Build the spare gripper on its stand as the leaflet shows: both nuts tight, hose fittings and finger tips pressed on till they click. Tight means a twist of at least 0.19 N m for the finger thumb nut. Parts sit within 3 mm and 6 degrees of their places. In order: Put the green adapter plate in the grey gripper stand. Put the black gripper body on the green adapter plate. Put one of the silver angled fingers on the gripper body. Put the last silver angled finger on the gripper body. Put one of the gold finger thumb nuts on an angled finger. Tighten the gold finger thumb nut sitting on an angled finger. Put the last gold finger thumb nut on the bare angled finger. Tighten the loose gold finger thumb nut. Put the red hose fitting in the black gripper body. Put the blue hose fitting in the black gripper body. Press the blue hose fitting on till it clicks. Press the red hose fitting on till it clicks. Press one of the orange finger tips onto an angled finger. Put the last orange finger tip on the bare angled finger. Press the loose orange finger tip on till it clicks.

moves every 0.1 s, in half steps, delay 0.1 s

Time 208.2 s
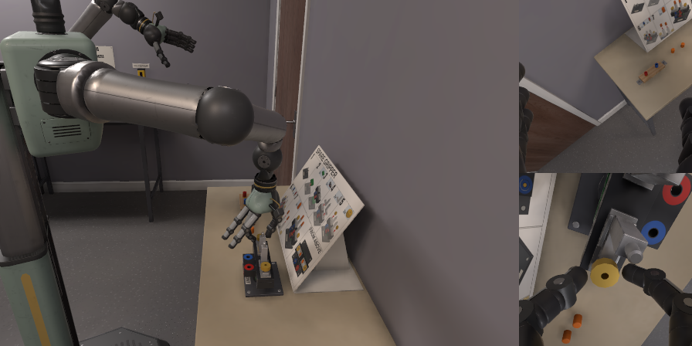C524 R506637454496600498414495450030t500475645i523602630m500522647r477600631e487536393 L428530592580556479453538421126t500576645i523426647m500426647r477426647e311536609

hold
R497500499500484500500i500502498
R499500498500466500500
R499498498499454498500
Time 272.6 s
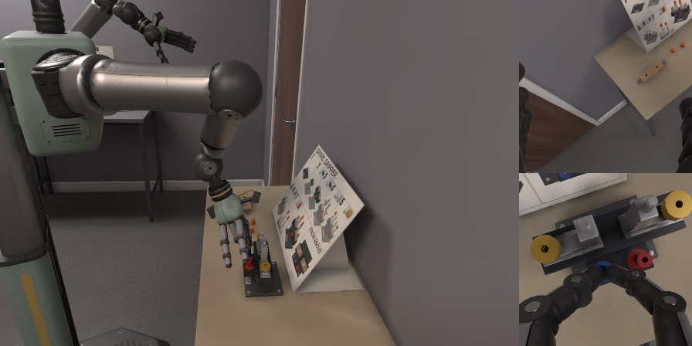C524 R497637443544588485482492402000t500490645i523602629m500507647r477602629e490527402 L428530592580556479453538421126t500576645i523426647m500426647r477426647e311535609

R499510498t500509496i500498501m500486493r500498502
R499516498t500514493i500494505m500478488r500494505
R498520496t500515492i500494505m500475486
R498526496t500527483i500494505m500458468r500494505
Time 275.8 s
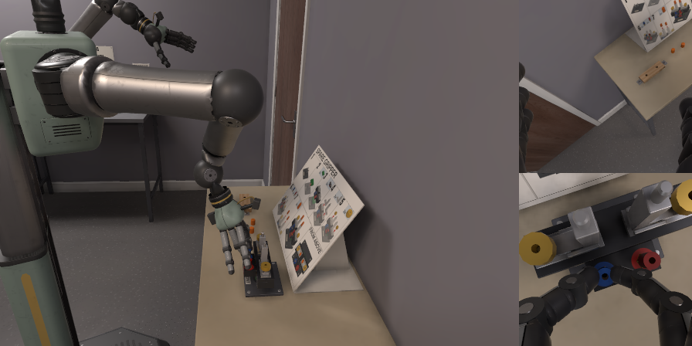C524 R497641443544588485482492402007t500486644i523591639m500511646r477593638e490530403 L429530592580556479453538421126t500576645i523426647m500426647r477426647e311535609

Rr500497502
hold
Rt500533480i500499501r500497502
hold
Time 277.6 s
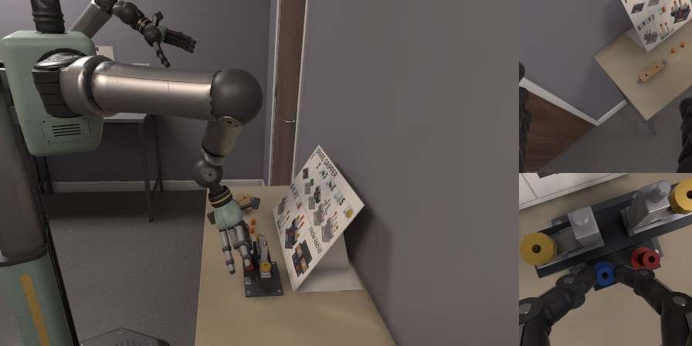C524 R497641443544588485482492402012t500484644i523588641m500514646r477588641e490530403 L428530592580556479453538421126t500576645i523426647m500426647r477426647e311535609

Rt500497499i500499501
Rt500498500
Ri500506496m500502501r500505497
Rt500499501i500508494m500502501r500508494
Ri500506496m500502501r500508494
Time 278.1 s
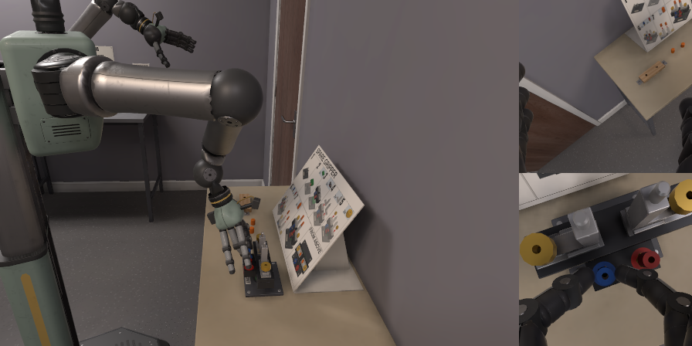C524 R497641443544588485482492402017t500481644i523589640m500516646r477590640e490530403 L428530592580556479453538421126t500576645i523426647m500426647r477426647e311535609

R499490498503498501500t500498501i500511492m500503500r500508494
R498472496504494503500t500498501m500503500r500508493
R497462490506484504500i500505496r500506495
R499466480511470503500i500504497r500503497e444486378
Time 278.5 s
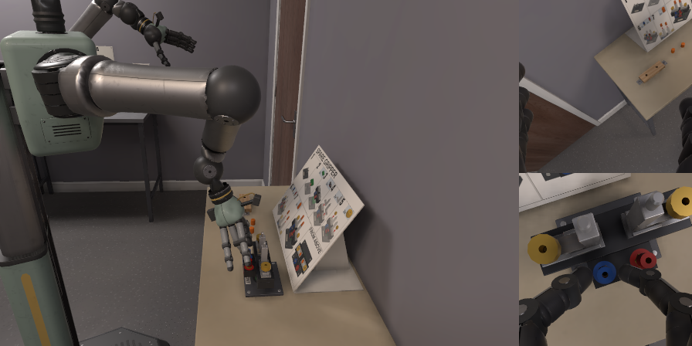C524 R497637443543589488486493401022t500480645i523597634m500519646r477599632e489528399 L428530592580556479453538421126t500576645i523426647m500426647r477426647e311535609

R501474470511460503500i500504496r500504496e411510343
R501484462504452500500i500504496r500503497e387538342
R502496456496452497500e390546374
R502510461492462497500r500503498e420534422
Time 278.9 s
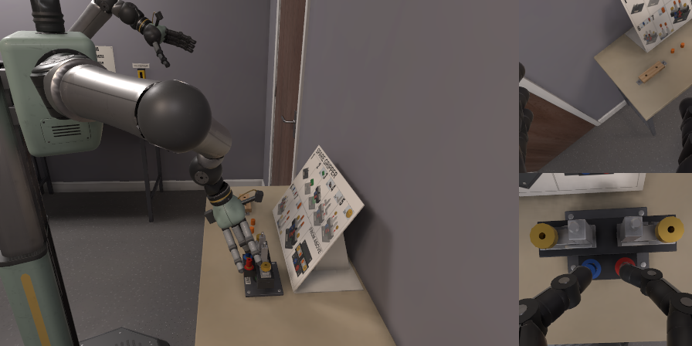C524 R497633437543590505516498401023t500479645i523601630m500520647r477600632e472530370 L428530592580556479453539421126t500576645i523426647m500426647r477426647e311536609

R502518474492476497500e456520462
R501514488495488498500
hold
Rr500501499
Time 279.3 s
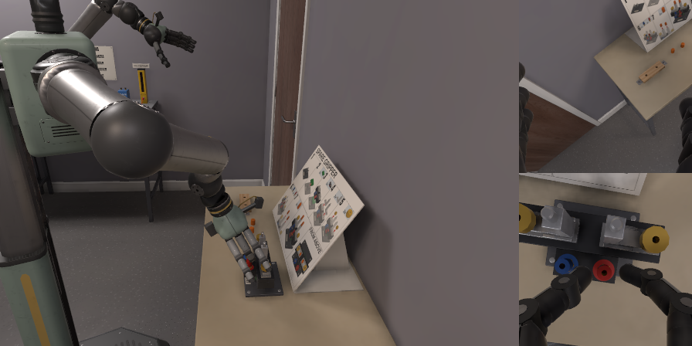C524 R498636432543590507532493405023t500479645i523602629m500520647r477602630e460535359 L429530592580556479453538421126t500576645i523426647m500426647r477426647e311535609

R496498497
hold
hold
R498500501
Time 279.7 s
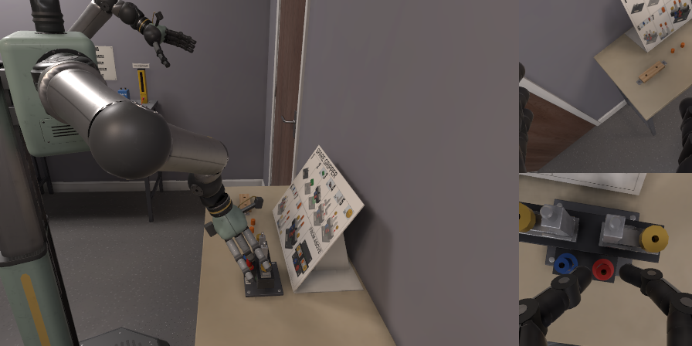C524 R498635432543590507532493405023t500479645i523602629m500520647r477602629e460535359 L428530592580556479453539421126t500576645i523426647m500426647r477426647e311535609

hold
hold
R497498499
hold
Rt500501500
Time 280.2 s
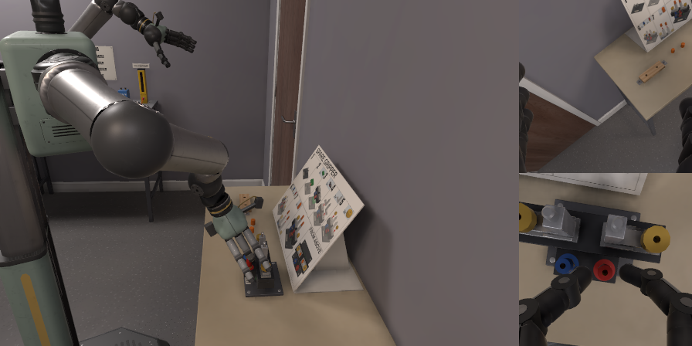C524 R498636432543590507532493405023t500479645i523602629m500520647r477602629e460535359 L428530592580556479453538421126t500576645i523426647m500426647r477426647e311535609

R499506498m500499500
R501514497
Rt500504500m500496500
R499494498t500505500m500495500
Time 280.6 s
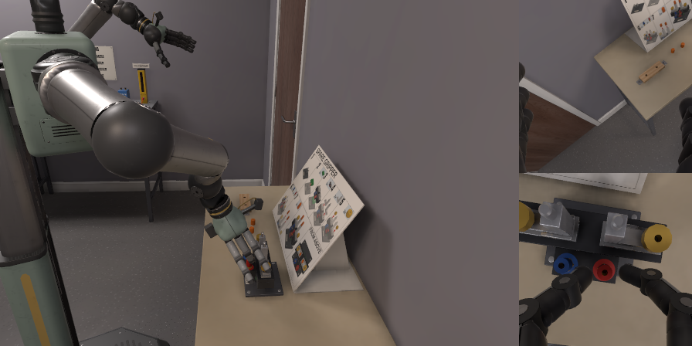C524 R498637432543590507532493405022t500480645i523602629m500519646r477603629e461536359 L428530592580556479453538421126t500576645i523426647m500426647r477426647e311535609

R497490499t500505500m500495500
R497492499t500505500m500495500
Rt500505500m500495500e498504501
R499500498t500505500m500495500
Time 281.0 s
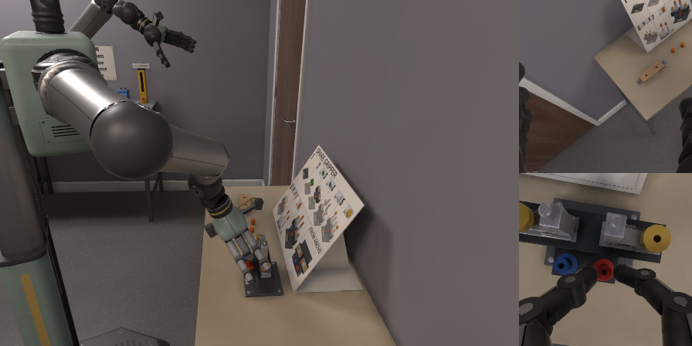C524 R498636432543590507532493405011t500485645i523602629m500514647r477603629e460536359 L428530592580556479453538421126t500576645i523426647m500426647r477426647e311535609

R497502499t500505500m500495500
Rt500505500m500495500
R497504499t500505500m500495500
R499508498t500505498i500499501m500492497r500499501
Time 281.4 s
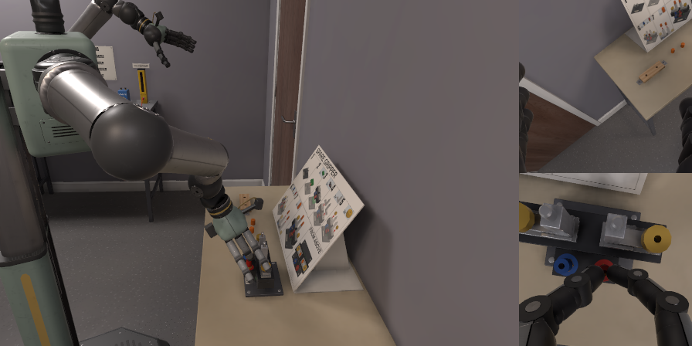C524 R498636432543590507532493405000t500490645i523602629m500508647r477603629e460536359 L428530592580556479453538421126t500576645i523426647m500426647r477426647e311535609

R499514498t500517491i500496503m500474485r500495504
R499520498t500519490i500494505m500472483r500494505
R496524497t500523486i500494505m500466477r500494505
R496526497t500534476i500494505m500454460r500494505
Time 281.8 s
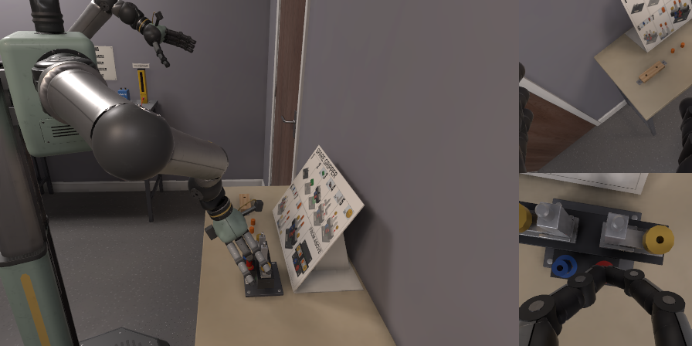C524 R498638432543590507531493405000t500493644i523599632m500505645r477599632e461537359 L428530592580556479453539421126t500576645i523426647m500426647r477426647e311535609

R499526498t500534475i500493505m500454459r500494505
Ri500494504r500494504
R502512495t500527481i500498501m500460469r500497502
R502498495499500503500t500509493i500505496m500482489r500505496
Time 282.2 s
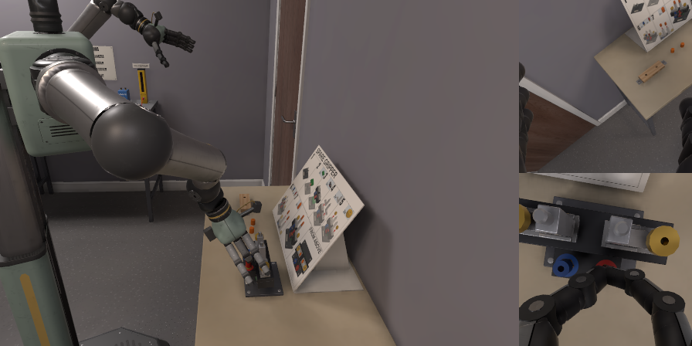C524 R497639433544590508531493405000t500494643i523591638m500504644r477592638e461537360 L427530592580556479453539421126t500576645i523426647m500426647r477426647e311535609

R502490495t500491501i500510493m500508501r500510492
R500486496t500487501m500515502r500510492
R496486497t500488502i500507495r500507494
R495490498
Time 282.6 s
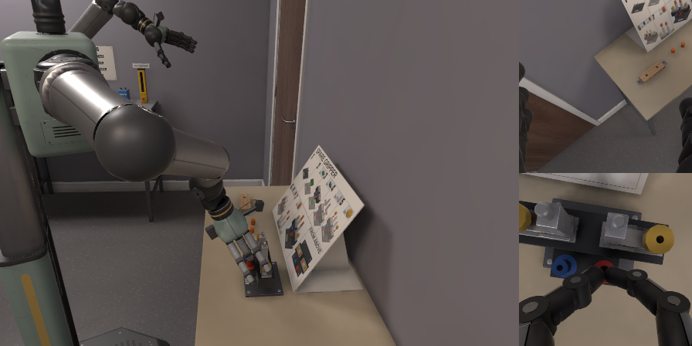C524 R498638432543590507532493405004t500488644i523600632m500510645r477599632e460537359 L429530592580556479452538421126t500576645i523426647m500426647r477426647e312535609

R497494499
R500498500
hold
R499502498
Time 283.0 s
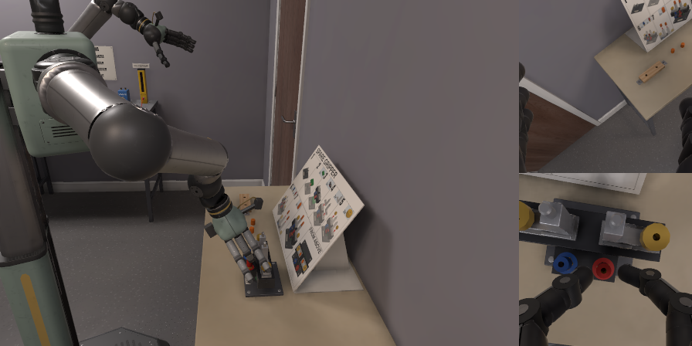C524 R498636432543590507531493405021t500480645i523601630m500518646r477602629e460536359 L428530592580556479453539421126t500576645i523426647m500426647r477426647e311535609

R497504499
R497506499
R497510499
R499516498t500501500
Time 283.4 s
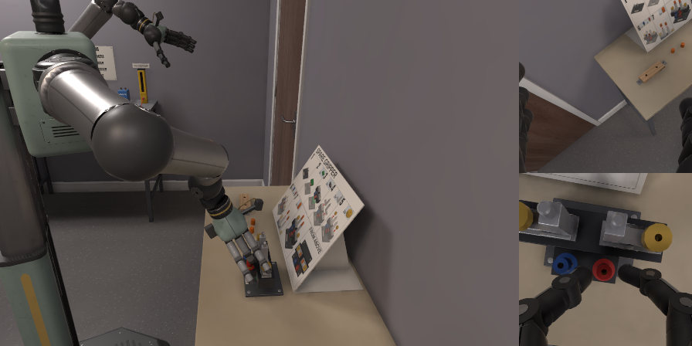C524 R498637432543590507531493405021t500480645i523601630m500519646r477602629e460537359 L428530592580556479453538421126t500576645i523426647m500426647r477426647e311535609

R499516498t500505500m500496500
R499512498
R497508499t500505500m500496500
Rm500496500
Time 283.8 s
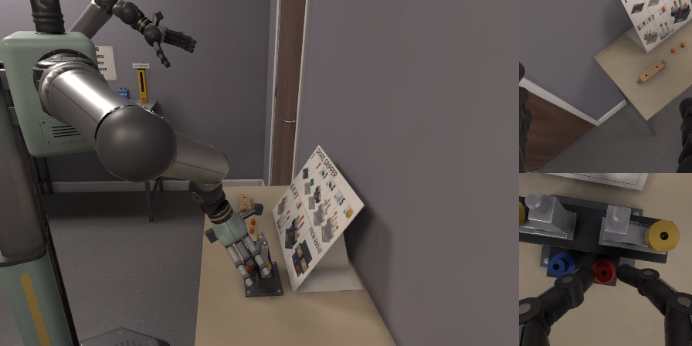C524 R498641432543590507531493405016t500483645i523601630m500516646r477602629e461537360 L428530592580556479453538421126t500576645i523426647m500426647r477426647e311535609

Rt500500499m500496500
Rm500495500
Rt500511496i500500499m500486494r500499501
Rt500525488i500498502m500468480r500495504
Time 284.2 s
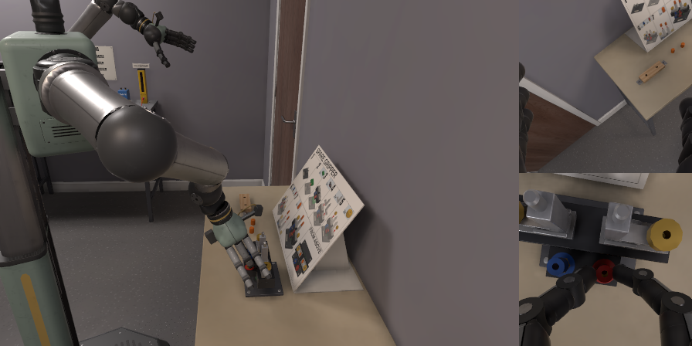C524 R498641432543590507531493405011t500484645i523601630m500512647r477602629e461537360 L428530592580556479453538421126t500576645i523426647m500426647r477426647e311535609

Rt500535478i500495504m500455464r500494505
Rt500534479i500494505m500456465r500494505
Rt500533480i500493505m500456466r500494505
Rt500532481i500493505m500457467r500493505
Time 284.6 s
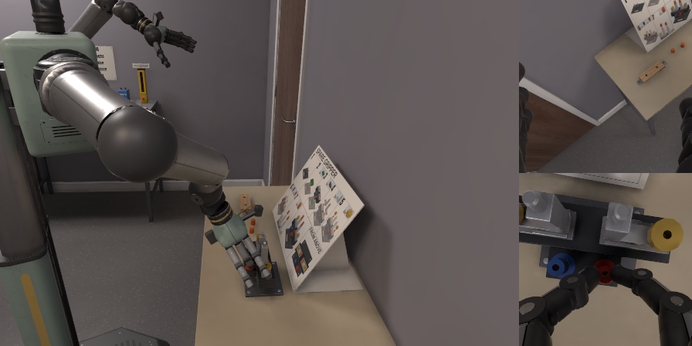C524 R498641432543590507531493405007t500487644i523595636m500511646r477596634e461537360 L428530592580556479453538421126t500576645i523426647m500426647r477426647e311535609

Rt500531481r500493505
R499496498t500531482i500495503m500457468r500493504
Rr500493504
R497494499t500530482i500496502r500493504
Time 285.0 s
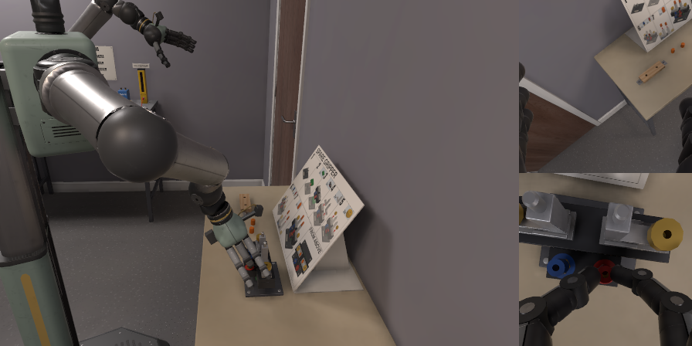C524 R498641432543590507531493405007t500487644i523588640m500511646r477588640e461537360 L428530592580556479453538421126t500576645i523426647m500426647r477426647e311535609

R497492499i500496502m500458468r500493504
Ri500496502r500494503
Ri500496502
Ri500496502r500497501
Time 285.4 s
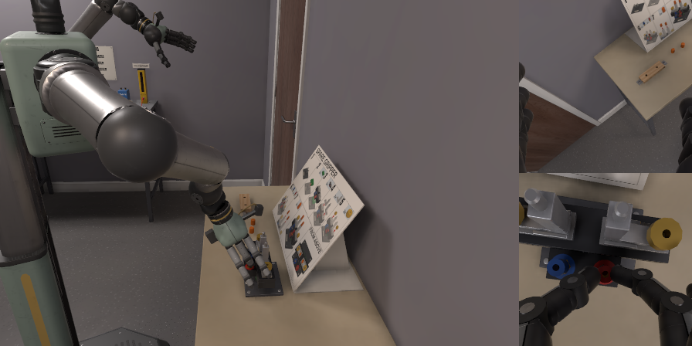C524 R498641432543590507531493405007t500487644i523583643m500511646r477580644e461537360 L429530592580556479453538421126t500576645i523426647m500426647r477426647e311535609

Ri500496502
Rt500528484m500461472
R497498499t500513494i500500499m500480490
R497500499t500499500i500502499m500499500r500501500
Rm500500501
Rm500500499
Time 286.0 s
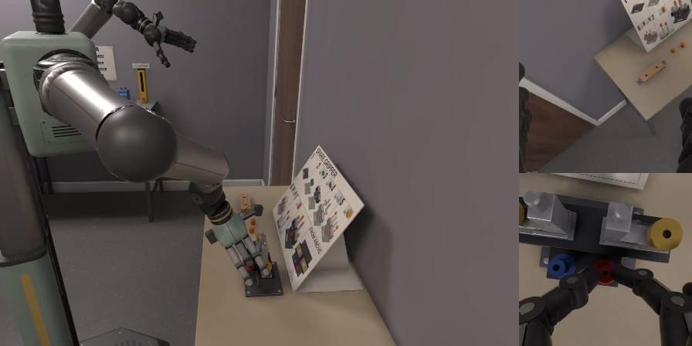C524 R498641432543590507531493405009t500486644i523580644m500512646r477578645e461537360 L428530592580556479453538421126t500576645i523426647m500426647r477426647e311535609

Rt500500499m500500499
Rt500499500m500501499
Rt500497500m500502500
Rt500497500
Rt500498500m500501500
Ri500510494m500502500r500512493
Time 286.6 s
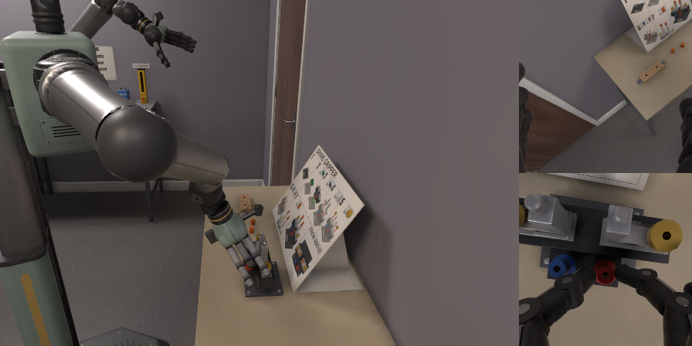C524 R498641432543590507531493405016t500482644i523582644m500516646r477579645e461537360 L428530592580556479453538421126t500576645i523426647m500426647r477426647e311535609

Ri500514492r500514492
R496482500t500496500i500513491m500505500r500514492
R490460503500498500500t500494500i500511491m500506500r500513491
R469454523503494501500i500508493r500510492
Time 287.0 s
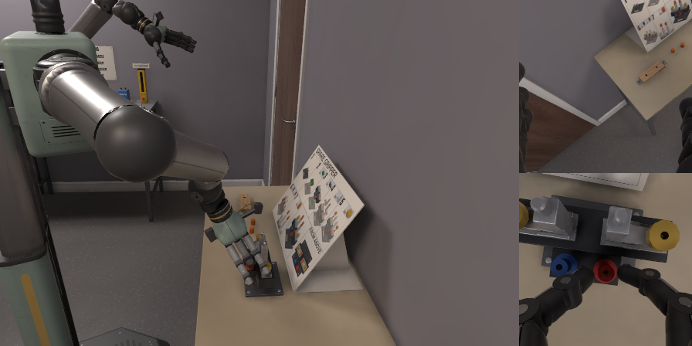C524 R497638432543590507532493405021t500480644i523595636m500519646r477594636e461537360 L429530592580556479453538421126t500576645i523426647m500426647r477426647e311535609

R444460549505492502500i500506495r500506495
R438474572505492502500r500503497
R447488590503490501500i500502499r500503497
R463500600503490501500
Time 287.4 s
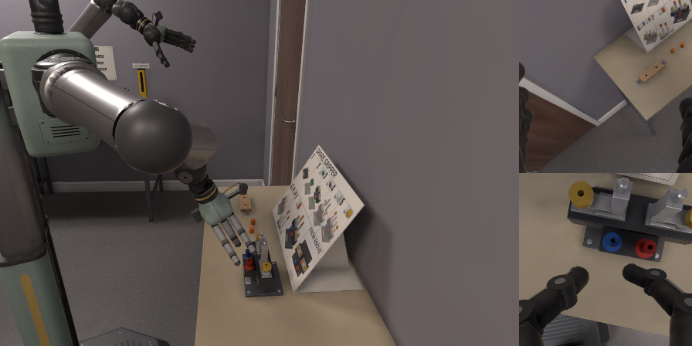C524 R487631445542590513537496407029t500476644i523602630m500523646r477600631e466536364 L428530592580556479453539421126t500576645i523426647m500426647r477426647e311535609

R481506604503490501500r500504497e595494638
R493510605502490499500e580494643
R506512603501492497500r500502498e557506633
R514516601502492499500e536512610
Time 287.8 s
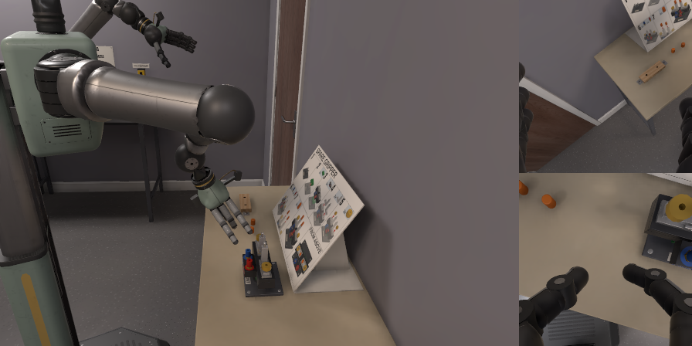C524 R484633468541590517544497410029t500476644i523603629m500523646r477603629e487535393 L429530592580556479453538421126t500576645i523426647m500426647r477426647e311535609

R523520598500490500500
R533524595499490498500
R539530594498492496500
R544536590498492496500
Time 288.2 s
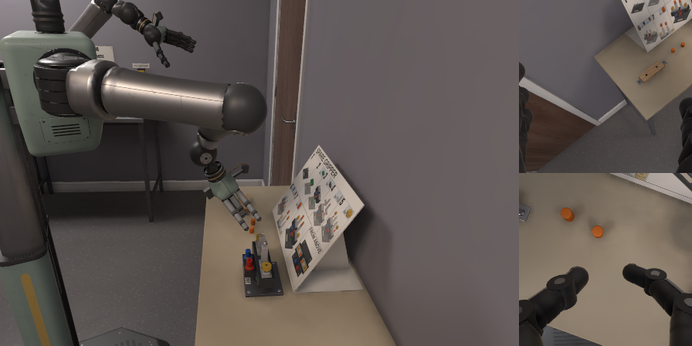C524 R490638490540589519550496413029t500476644i523603629m500523646r477603629e493538415 L428530592580556479453539421126t500576645i523426647m500426647r477426647e311535609

R546542582498492496500
R538548561498492496500
R525548536
R514532513501498497500
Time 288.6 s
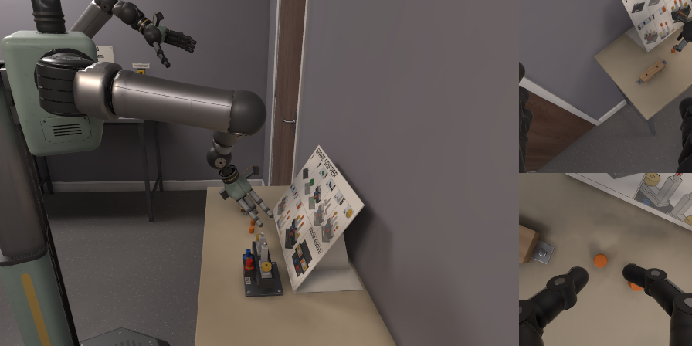C524 R498648507541589519554493416029t500476644i523603629m500523646r477603629e493544431 L428530592580556479453538421126t500576645i523426647m500426647r477426647e311535609

R504514500
hold
hold
hold
